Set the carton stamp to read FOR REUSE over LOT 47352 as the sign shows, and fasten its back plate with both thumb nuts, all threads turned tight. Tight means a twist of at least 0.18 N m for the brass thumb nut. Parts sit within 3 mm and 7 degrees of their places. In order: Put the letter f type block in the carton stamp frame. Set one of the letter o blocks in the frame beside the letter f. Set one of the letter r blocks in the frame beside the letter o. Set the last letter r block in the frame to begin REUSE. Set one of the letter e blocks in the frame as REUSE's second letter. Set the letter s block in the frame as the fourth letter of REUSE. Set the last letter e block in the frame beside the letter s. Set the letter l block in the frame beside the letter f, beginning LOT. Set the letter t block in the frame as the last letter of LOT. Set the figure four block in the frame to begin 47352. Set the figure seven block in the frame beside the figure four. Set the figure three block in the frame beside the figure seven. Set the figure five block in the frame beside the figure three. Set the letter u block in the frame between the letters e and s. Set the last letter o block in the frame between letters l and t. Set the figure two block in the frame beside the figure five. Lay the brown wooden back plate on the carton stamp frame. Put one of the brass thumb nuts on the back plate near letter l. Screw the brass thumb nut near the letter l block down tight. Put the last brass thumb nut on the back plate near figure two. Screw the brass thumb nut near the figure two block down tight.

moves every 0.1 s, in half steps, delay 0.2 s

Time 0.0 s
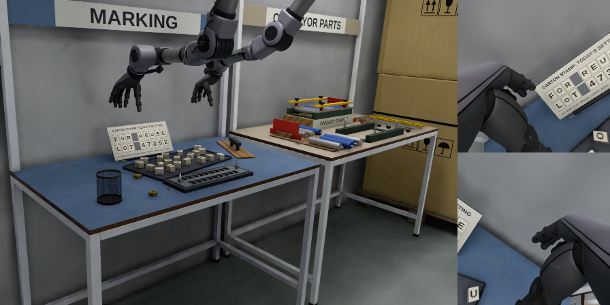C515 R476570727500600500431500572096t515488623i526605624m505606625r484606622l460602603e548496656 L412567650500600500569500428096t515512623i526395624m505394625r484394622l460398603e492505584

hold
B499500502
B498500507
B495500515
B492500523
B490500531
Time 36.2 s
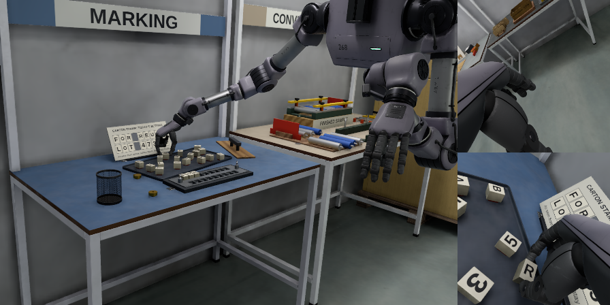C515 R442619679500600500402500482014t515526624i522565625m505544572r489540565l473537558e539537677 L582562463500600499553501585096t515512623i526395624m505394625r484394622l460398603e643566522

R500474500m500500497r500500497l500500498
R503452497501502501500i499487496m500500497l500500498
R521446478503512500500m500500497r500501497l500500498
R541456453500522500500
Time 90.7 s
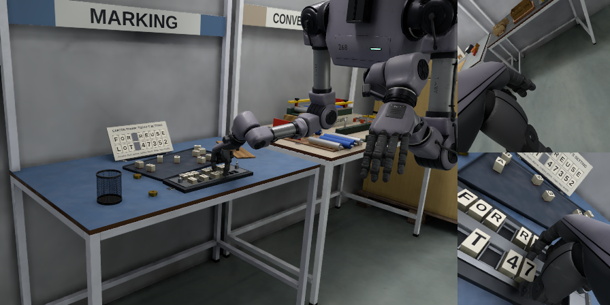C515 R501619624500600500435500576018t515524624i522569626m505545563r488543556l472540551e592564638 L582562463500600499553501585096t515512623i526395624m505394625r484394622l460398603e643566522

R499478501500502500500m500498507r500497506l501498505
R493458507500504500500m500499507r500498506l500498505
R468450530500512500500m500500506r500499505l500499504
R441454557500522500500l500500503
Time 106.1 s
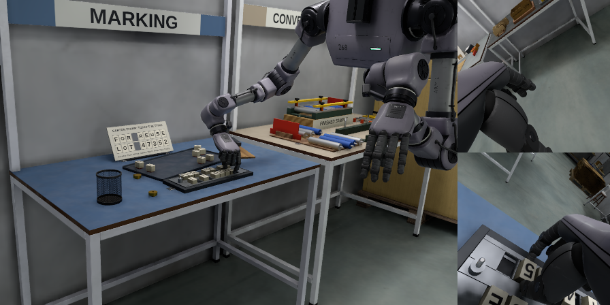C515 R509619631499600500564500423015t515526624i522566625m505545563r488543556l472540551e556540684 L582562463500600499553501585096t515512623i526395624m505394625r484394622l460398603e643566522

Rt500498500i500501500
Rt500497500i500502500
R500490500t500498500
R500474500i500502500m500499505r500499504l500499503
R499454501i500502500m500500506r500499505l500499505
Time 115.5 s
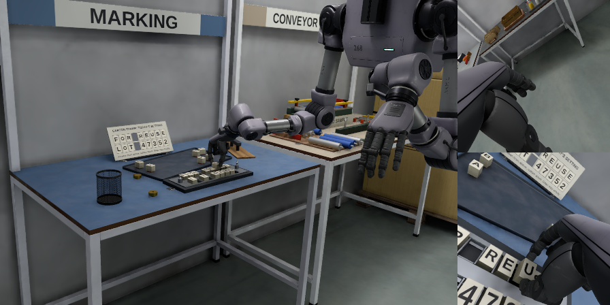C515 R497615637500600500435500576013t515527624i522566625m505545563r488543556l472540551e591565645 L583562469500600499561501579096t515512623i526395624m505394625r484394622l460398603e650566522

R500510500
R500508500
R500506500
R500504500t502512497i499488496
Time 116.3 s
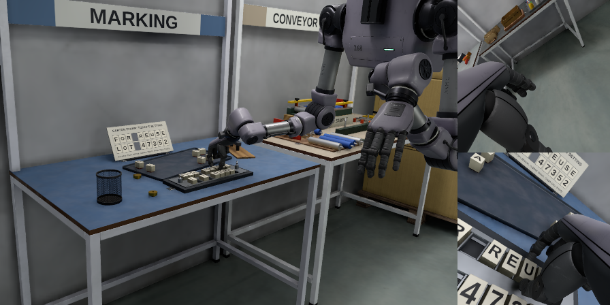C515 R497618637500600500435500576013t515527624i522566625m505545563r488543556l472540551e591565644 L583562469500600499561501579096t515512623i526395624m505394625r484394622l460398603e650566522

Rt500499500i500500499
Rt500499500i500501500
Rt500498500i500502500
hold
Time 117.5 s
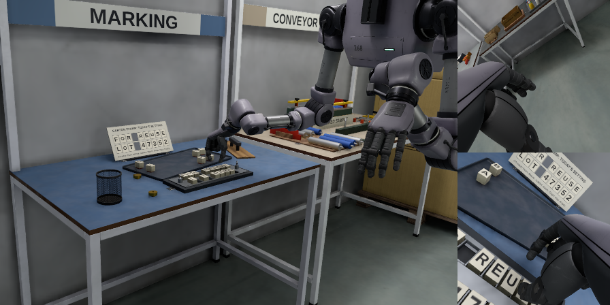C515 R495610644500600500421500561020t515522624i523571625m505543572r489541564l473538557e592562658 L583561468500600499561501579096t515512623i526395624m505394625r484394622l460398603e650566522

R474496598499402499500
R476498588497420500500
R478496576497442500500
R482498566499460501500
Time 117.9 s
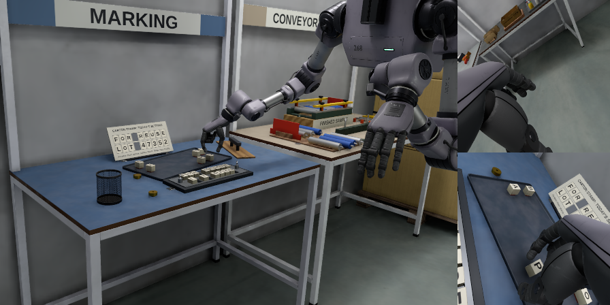C515 R490608664501600501400501495020t515522624i523571625m505543574r489540566l473538560e585533698 L583562469499600500561500579096t515512623i526395624m505394625r484394622l460398603e650566522

R484500562499468501500
R483502567500474500500
R481500570500482500500
R481502570501486499500
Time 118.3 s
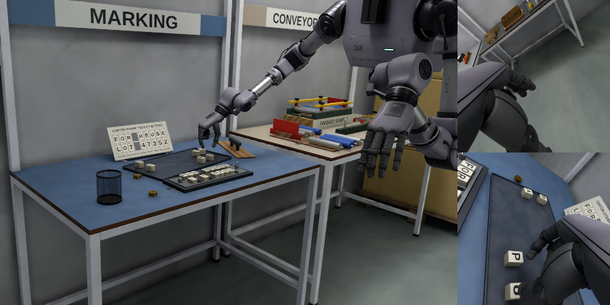C515 R486608679500600500408500460020t515522624i523571625m505543574r489540566l473538560e574515707 L583562469500600500561501579096t515512623i526395624m505394625r484394622l460398603e650566522

R480506576501490499500
R479512586500492500500
R482520572500492500500
R490530542500490500500
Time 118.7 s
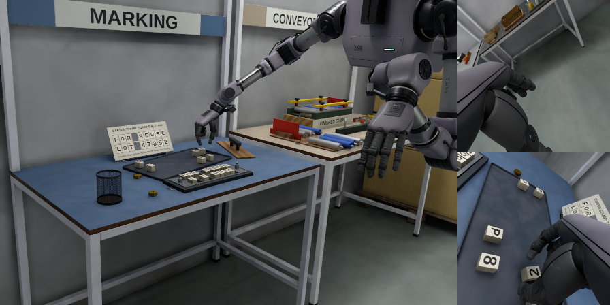C515 R481608695500600501413500451020t515522624i523571625m505543574r489540566l473538560e566510706 L583562469500600499561501579096t515512623i526395624m505394625r484394622l460398603e650566522

R497528517500492500500
R501516504
hold
hold
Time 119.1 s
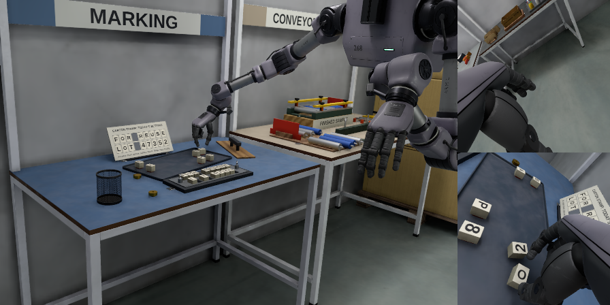C515 R478613705500600499416499445020t515522624i523571625m505543574r489540566l473538560e562521699 L583562469500600499561501579096t515512623i526395624m505394625r484394622l460398603e650566522

R499500501501498499500
R496506501501492499500
R494514503500486500500
R496520501500488500500
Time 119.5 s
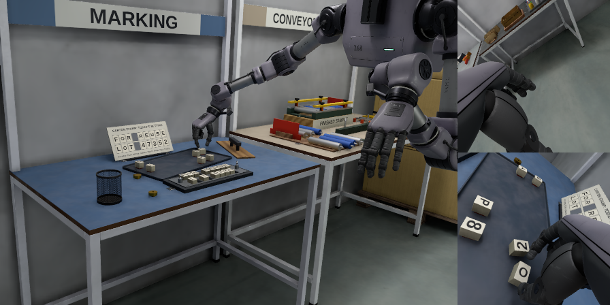C515 R479614706500600500417500445020t515522624i523571625m505543574r489540566l473538560e561521699 L583562469500600499561501579096t515512623i526395624m505394625r484394622l460398603e650566522

R499520499t500501500i500499500
R501514499t500504500i500496500
R501508501
Rt500503500i500496500
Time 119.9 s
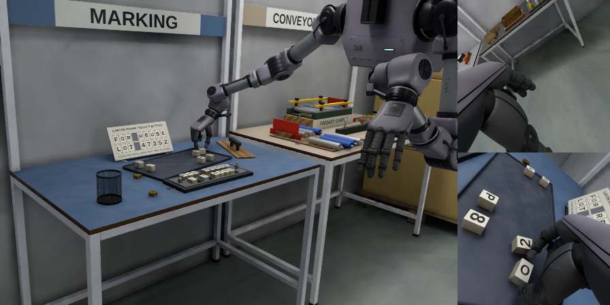C515 R478618706500600500421500439020t515522624i523571625m505543574r489540566l473538560e557526693 L583562469500600499561501579096t515512623i526395624m505394625r484394622l460398603e650566522

R500502500t500503500i500496500
R500502500t500502500i500497500
Rt501507499i500493498m500500498r500500498l500500498
Rt501512497i499488496m500500497r500500497
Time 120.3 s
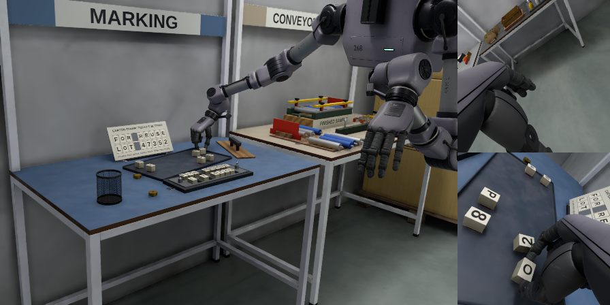C515 R478619706500600500421500439015t515525624i522567626m505543574r489540566l473538560e556527692 L583562469500600499561501579096t515512623i526395624m505394625r484394622l460398603e650566522

Rt501513497i499488496m500500497r500500497l500500497
R500496500t502515496i499487496m500500497r500500497
R499476501m500500497r500500497l500500498
R499454496500498500500m500500497r500500497l500500498
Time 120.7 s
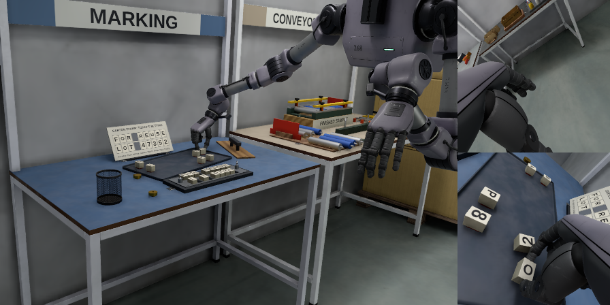C515 R478619706500600501421500439013t514527624i522565625m505543571r489540563l473538557e556527692 L583562469500600499561501579096t515512623i526395624m505394625r484394622l460398603e650566522

R500444465500486500500m500500497r500501497l500500498
R501446425500474500500
R502466394497462500500m500500497r500501497l500501498
R503486380497452500500
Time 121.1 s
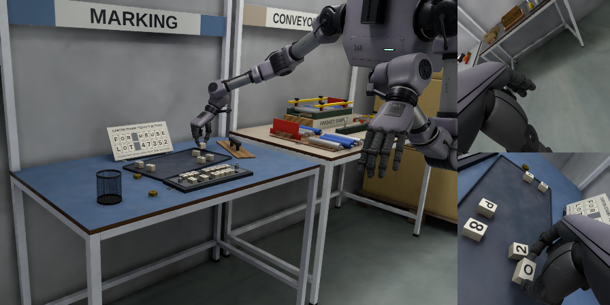C515 R478611703500600501423501436012t514527624i522566625m505543567r489541559l473538555e560520699 L583562469500600500561501579096t515512623i526395624m505394625r484394622l460398603e650566522

R503498377499446499500
R502500376500442500500t504513497m500501498r500501499l500501498
R501500378500438500500
R502500376500434500500
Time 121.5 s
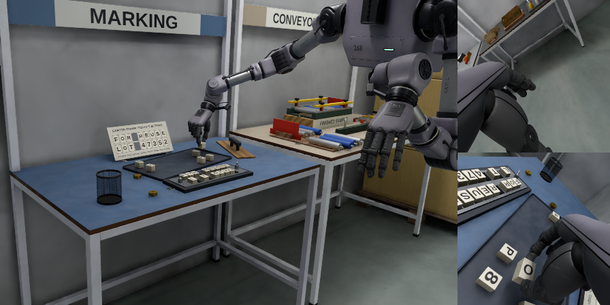C515 R479606679500600500449501414012t514527624i522566625m505543564r488542556l473539553e560521698 L583562469500600499561501579096t515512623i526395624m505394625r484394622l460398603e650566522

R500500377500434500500
R500500377499434499500
R501500378499434499500
R503500380500438500500
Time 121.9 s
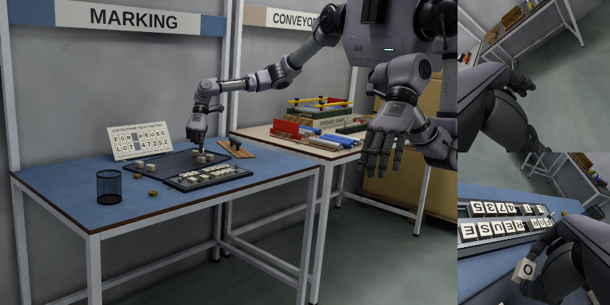C515 R479606653499600501494501400013t515527624i522565625m505544563r488542556l472540551e555536683 L583562469500600499561501579096t515512623i526395624m505394625r484394622l460398603e650566522

R501500378501442499500
R503502380501448499500
R503506380501454499500
R502514397501462499500
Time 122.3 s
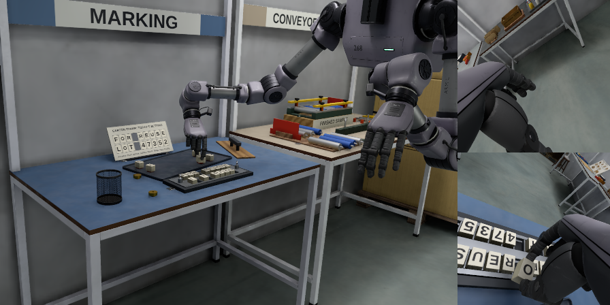C515 R480606627499600500539500408013t515527624i522565625m505544563r488542556l472540551e546546657 L583562469500600499561501579096t515512623i526395624m505394625r484394622l460398603e650566522

R503524427500474500500
R501530463500486500500
R502522490
R500508497
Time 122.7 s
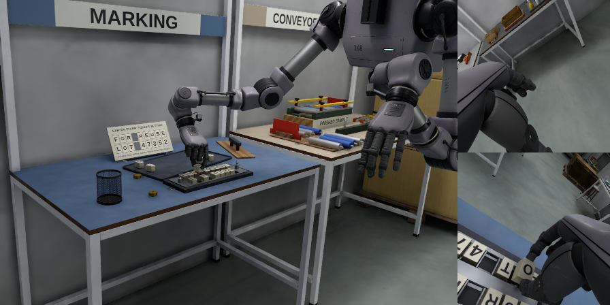C515 R480609605499600500563500423013t515527624i522565625m505544563r488542556l472540551e540546633 L583561468500600499561501579096t515512623i526395624m505394625r484394622l460398603e650566522

hold
hold
R500502500
R500506500
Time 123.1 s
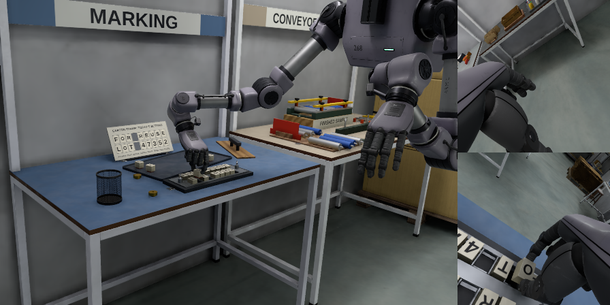C515 R480612604499600500565500424013t515527624i522565625m505544563r488542556l472540551e538545630 L583562469500600499561501579096t515512623i526395624m505394625r484394622l460398603e650566522

R500510500
R500510500500502500500
R500510500
R500512500
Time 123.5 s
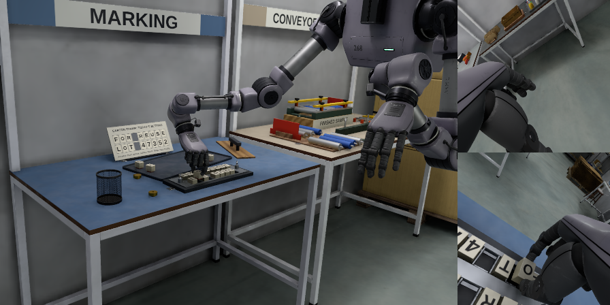C515 R480613604500600500565500424013t515527624i522565625m505544563r488542556l472540551e538545630 L583562469500600499561501579096t515512623i526395624m505394625r484394622l460398603e650566522

R500512500
R500510500
R500512500
R500510500
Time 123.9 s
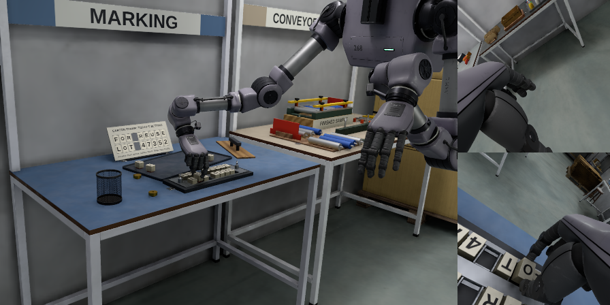C515 R481616604500600500565500424013t515527624i522565625m505544563r488542556l472540551e538545629 L583562469500600499561501579096t515512623i526395624m505394625r484394622l460398603e650566522

R500508500
R499506501
R500504500t502512497i499489497m500501500l500501500
R500502500t501505499i500495499
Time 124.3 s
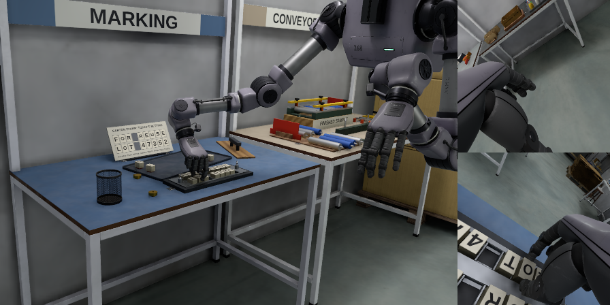C515 R481618604499600500565500424013t515527624i522565625m505544563r488542556l472540551e537544628 L583562469500600499561501579096t515512623i526395624m505394625r484394622l460398603e650566522

R500504500t500499500i500501500m500499500l500499500
Rm500499500l500499500
Rt500499500
Ri500501500
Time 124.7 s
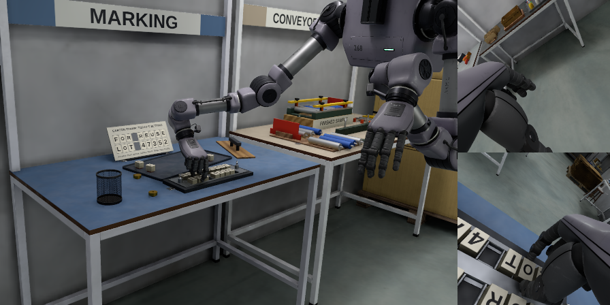C515 R480619604499600500565500424015t514526624i522567625m505544563r488542556l472540551e536544628 L583562469500600499561501579096t515512623i526395624m505394625r484394622l460398603e650566522

Rt500498500i500502500
Rt500497500i500503500
R500498500i500502500m500500501r500500501l500500501
R500480500500502500500m500499506r500499505l500499504
R500460506500508500500t501499500i500501500m500499508r500497506l501498505
R497452541500530500500m500499507r500498507l500498505
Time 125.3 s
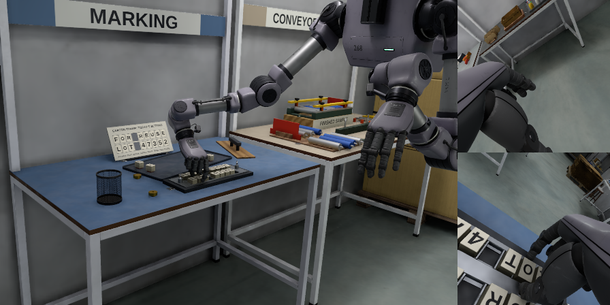C515 R480618604499600500565500424020t514523624i523570625m505544563r488542556l472539551e536543628 L583562469500600499561501579096t515512623i526395624m505394625r484394622l460398603e650566522

R494456582500554500500m500501505r500499505l500499504
R495470612500576500500m500501503l500500503
R495488614499586499500r500500502
R495496612497594500500m500500501
